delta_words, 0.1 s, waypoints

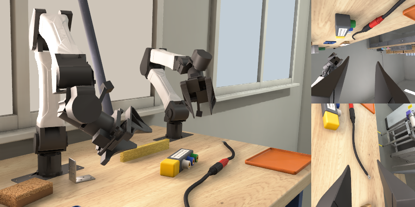R -30 205 851, 80 53 28, 60 -74 -31, 55. L 162 211 1231, 0 45 -89, 96 -25 -12, 55. Camera 352, 0 15 99, 100 -3 0

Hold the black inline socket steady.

R right 55 down 18 away 43 tipnear 25 ccw 32 tipright 14 open 1 L right 15 down 14 near 22 tipaway 2 cw 4 tipright 12
